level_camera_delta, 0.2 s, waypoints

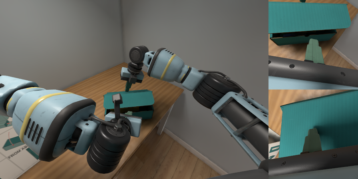R -41 370 413, -31 95 -4, 94 31 15, 0. L -19 349 232, 15 63 76, 98 1 -20, 0. Base. Head -8 42. Camera 1328, 0 67 74, 100 0 0

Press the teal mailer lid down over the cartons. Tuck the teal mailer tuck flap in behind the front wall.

R500501500 L512459516490506500501 B500500500 E499500
